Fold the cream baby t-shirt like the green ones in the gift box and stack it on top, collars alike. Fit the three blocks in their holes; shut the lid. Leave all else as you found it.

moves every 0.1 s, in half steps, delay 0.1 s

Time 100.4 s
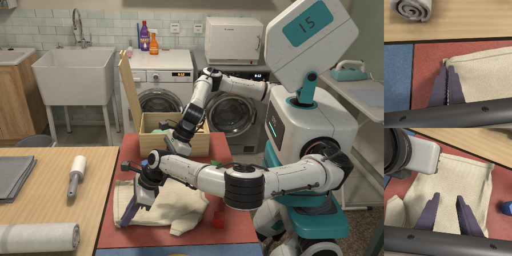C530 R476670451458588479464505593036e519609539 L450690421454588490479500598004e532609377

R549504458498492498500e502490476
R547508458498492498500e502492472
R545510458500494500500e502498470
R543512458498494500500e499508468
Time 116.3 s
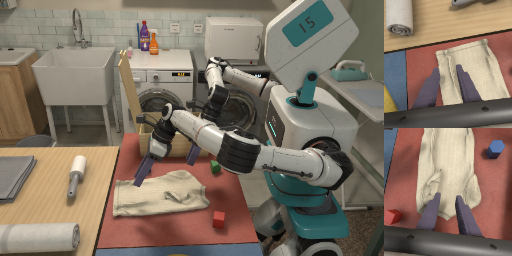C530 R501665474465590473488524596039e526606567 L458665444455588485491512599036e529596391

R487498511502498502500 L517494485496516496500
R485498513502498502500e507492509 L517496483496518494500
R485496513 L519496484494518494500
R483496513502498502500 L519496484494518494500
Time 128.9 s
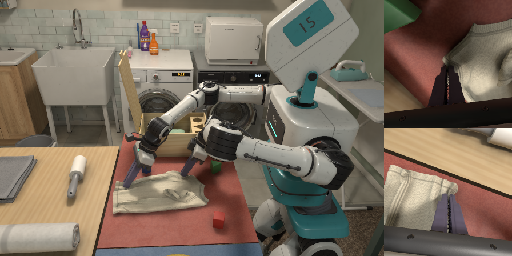C530 R441691468453587484469500595004e518623538 L495691488459591508494505400003e523603413

hold
hold
R502506498 L498502496502498500500
R502504498502500500500 L498498496502496500500
R502500498504500502500 L500492496504496500500
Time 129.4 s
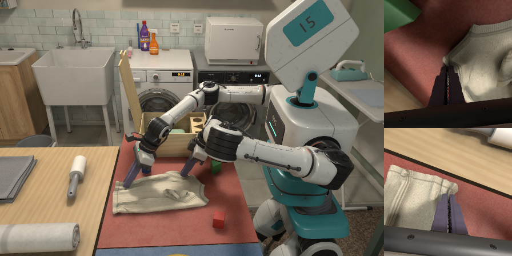C530 R441691468453587485469500595004e518623538 L495691488459591508494507400003e523603412

R502498496504500502500 L500488498506496500500
R500496496504500502500 L500486498506494500500
R500492498504500504500 L500484496506494502500
R500492498504500504500 L502484494506494502500
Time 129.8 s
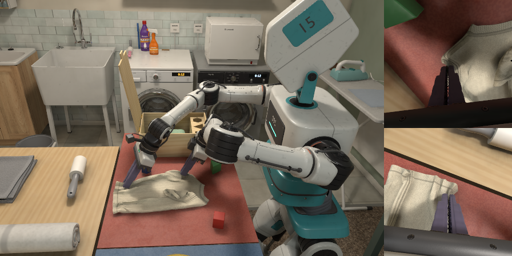C530 R441690467452587487469497595004e518622536 L495688487459591510498510401003e523603410

R500492498504500504500 L501484492508492499500
R500492496506502504500 L501484490508492499500
R502492494506502504500 L503484488508492501500
R502492494506500506500 L503484486508492501500
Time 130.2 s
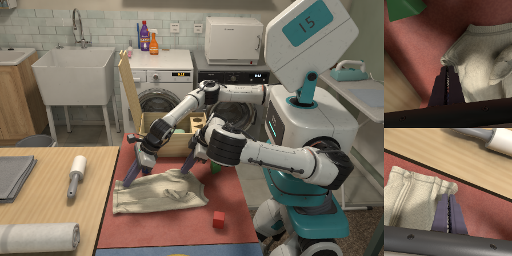C530 R441688467449586491470492595004e518621535 L496685485458590513503516401003e524601406

R502492494506500506500 L503486482510492501500
R502494494506502506500 L504488480510490501500
R501494492506502506500 L504490480510490499500
R501496490506500506500 L504494478510490499500
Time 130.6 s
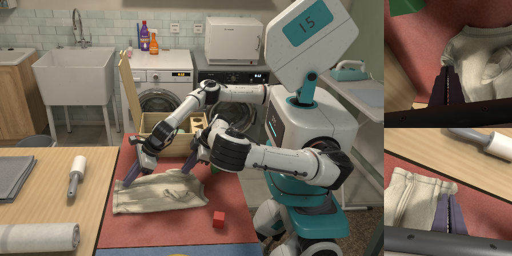C530 R442687465446584495471486595004e518619532 L497682481456588517510524403003e526600399

R501498492506500504500 L504498476510490501500
R501498492506500504500 L504500476508490501500
R501498490506500506500 L504500478508492499500
R501500492506502506500 L504502478510492499500
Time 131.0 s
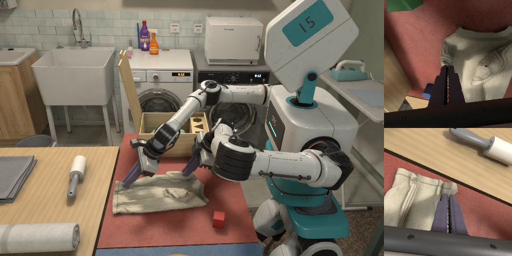C530 R442686463443582499471481594004e518619528 L497681476454587520517530406003e527601392

R501502492506502506500 L504504478510490501500
R501502492506500506500 L504506480510490501500
R501504492504500506500 L503510484508492501500
R502504494504500504500 L503512486508492501500
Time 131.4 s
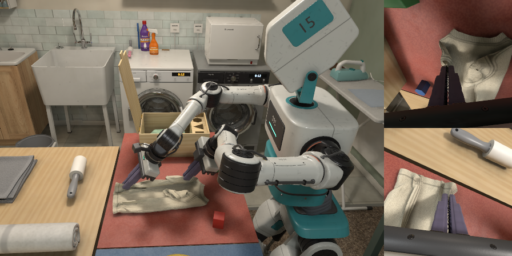C530 R442686461440580503473476593004e519618524 L498682472452585523523538410003e530604384

R502504496506500504500 L503512486508492499500
R502506496506502504500 L503512488508492499500
R502506496506502504500 L503514490508492501500
R500506498504500504500 L502514494508494501500
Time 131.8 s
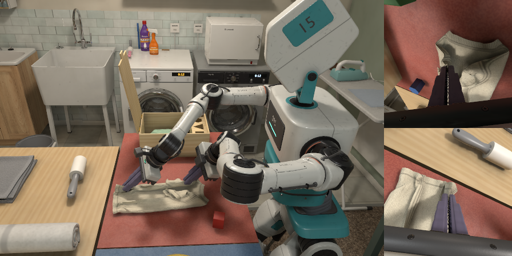C530 R443687460437578507475471592004e519619521 L499685469450583526528543414003e531607380

R500504498504500504500 L500512496508494501500
R500506498504500504500 L500510498506494500500
R500506498 L500510496506494500500
R500504500502500502500 L500510498504496500500
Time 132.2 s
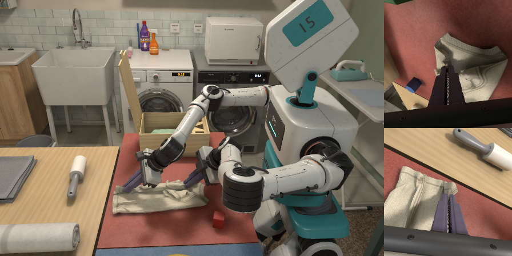C530 R443688460435576509475468591004e520620519 L499687468449581528531548418003e531611377

R500504500502500502500 L502508500504496502500
R500502500502500502500 L502504500
R500500500
hold
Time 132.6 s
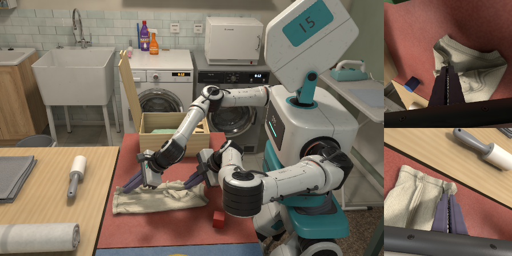C530 R443689460434575510476466591004e520620518 L499688468447580528533550420003e532613377

hold
hold
R500500500500500500515 L498500500500500500515
Le500492502
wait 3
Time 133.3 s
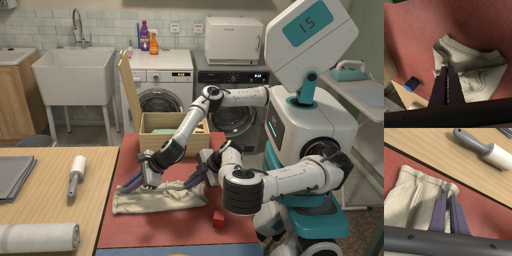C530 R443689460434575510476466591018e520620518 L499689468448580528533550420003e532612377

L500500500500500500497
L500500500500500500491
L500500500500500500491
L500502500500500498491
L500502500500500498509
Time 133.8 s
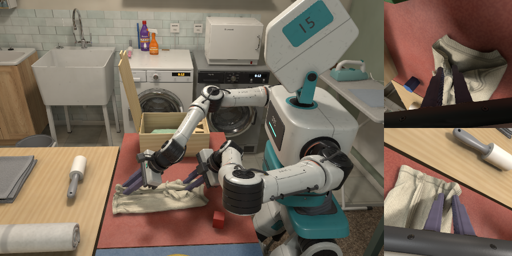C530 R443689460434575510476466591019e520620518 L499688468448580528533550420009e532612377

L500500500
hold
hold
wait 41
R501500490 L501496492500500502500
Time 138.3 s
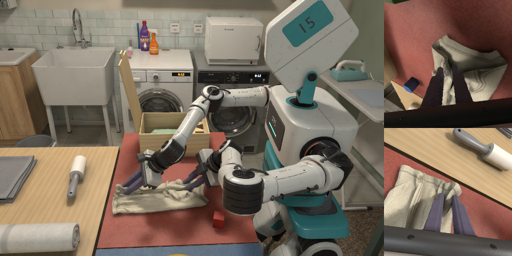C530 R443689460434575510476466591018e520620518 L499689468448581528533550420018e532612377

R504496480 L505494484
R506492475 L508492479
R504488478498502500500 L508490479
R506480479492502499500 L508484479
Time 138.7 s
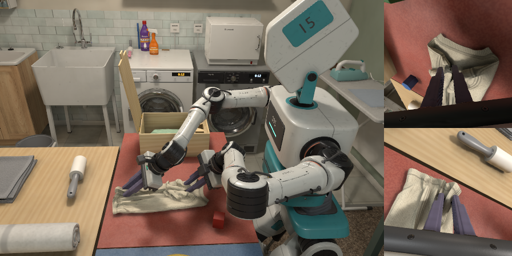C530 R444688456434575510476466591019e521620515 L501687464448580529533550420018e534612374

R509474481488500497500 L510478479
R509470487486500497500 L512472479
R509468493484500495500 L512470479
R510468499483500493500 L508468477496502498500
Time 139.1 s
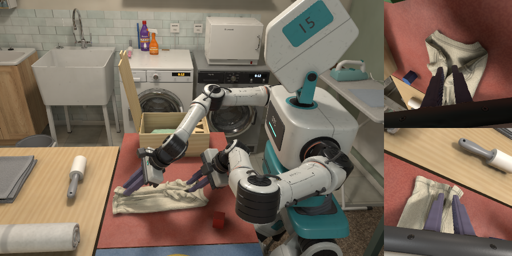C530 R446682452436577504476475594019e521618516 L503682460447580529533550420018e538609368

R510470505485500491500 L504468476490504497500
R511470509485498491500 L502470476488504497500
R511472515485498491500 L502470476486504495500
R512476523487498491500 L504470476486506495500e516464499
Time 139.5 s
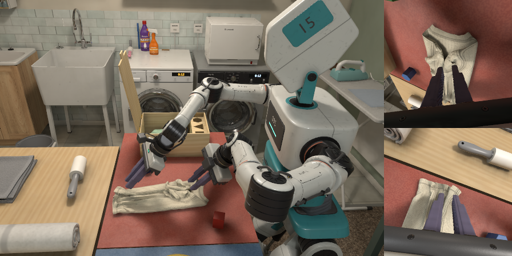C530 R448675454441580494474488596019e519614524 L504675454450583524531544416018e543604365

R510476527487498491500 L502470478488506495500
R508478529487500491500 L502472478488506495500
R509480531487500491500 L500474480488504495500
R509484533489498493500 L499476482490504497500
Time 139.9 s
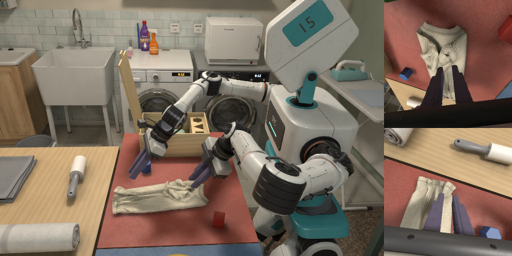C530 R450670460446583486473499596019e519611536 L505669449454587518529534410018e546597364

R507486536491498493500 L499478484490504497500
R507488532492500495500 L499482486492502497500
R504490526494500494500 L499486490494502498500
R501496516 L500492494
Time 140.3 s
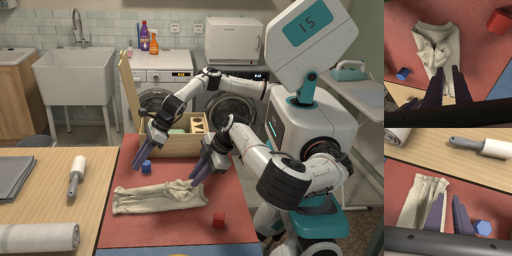C530 R452667467450584479472508596019e520611547 L505664446457589513527527408018e548594364

R500500506
R502502500500500500500
hold
R500500500
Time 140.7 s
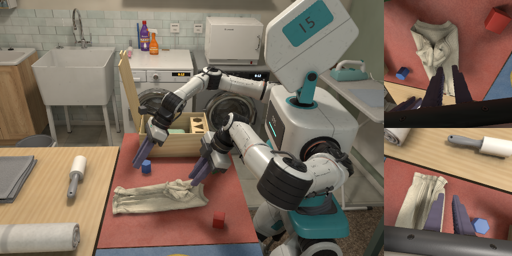C530 R452667468451585478472508596019e520611549 L505663446457589513527526407018e548594364

R500500500500502500528 L500500500500500498528
R506500502498506496500 L502500496502496496500
R515500507495510492500 L504500494504492496500
R521498508495514490500 L505502492506488494500
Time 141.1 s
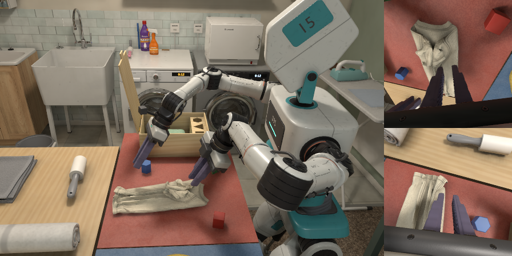C530 R453667469452585479475510596022e520611549 L505663445458590513529527408023e548594364

R525498510495516490500 L505502492505486492500
R527500510495518488500 L505502492505484492500
R527500512495520486500 L507502491507484491500
R531500512493520487500 L507502491507482491500
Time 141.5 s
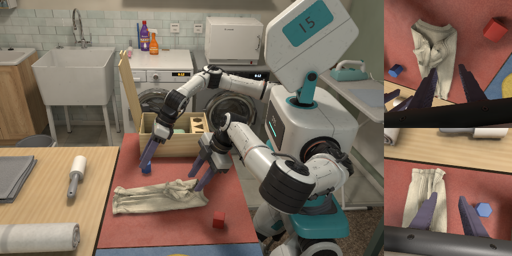C530 R459666471457588481489515598047e520610551 L506664443462592512541529413046e549594362

R535500511493522485500 L507504491509480489500
R535500513493524483500 L508504493509480487500
R537500511493526483500 L507504491509478487500
R539500511493526483500 L508506493509476487500e506500496
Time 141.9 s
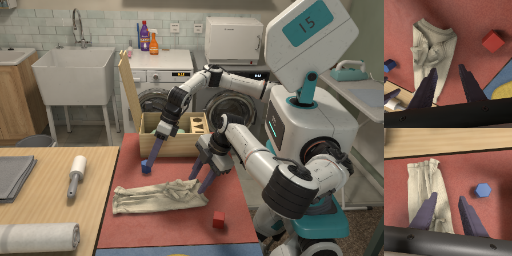C530 R466666474464592483508521597047e521610553 L508665441468594513556530423046e550596361

R541500511492528481500 L509506493509476487500e508500493
R541500509490528481500 L510506495511476487500e506506494
R541500509490530481500 L508508497511476485500e503508492
R543502509490530479500 L508508499511476485500e504506494
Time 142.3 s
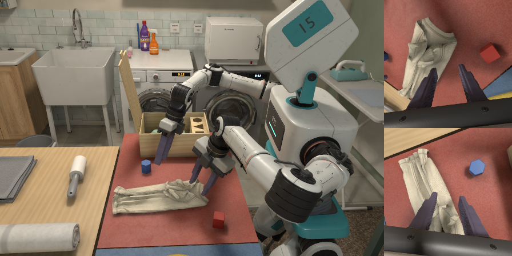C530 R475666476474595483532525591047e522609555 L510666440475596516572529437046e552597359

R545502506490530479500 L508508499511474485500
R544502504490530479500 L508508499511474485500
R544502503490530481500 L508510501511474485500
R542506503492530481500 L508512503511474487500
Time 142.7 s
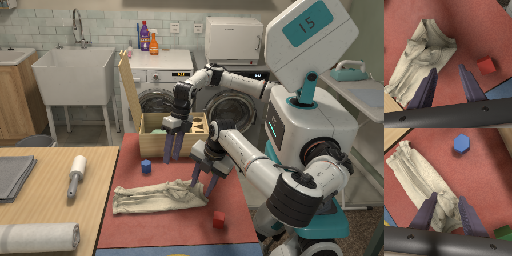C530 R485667477485597481556524579047e522610559 L511668440483597520586525455046e552598358

R542510503492528479500 L508512505511476487500
R542514501490528479500 L507514508511476487500
R538516501490528481500 L505516508511476487500
R536518501491526483500 L505518510509478487500
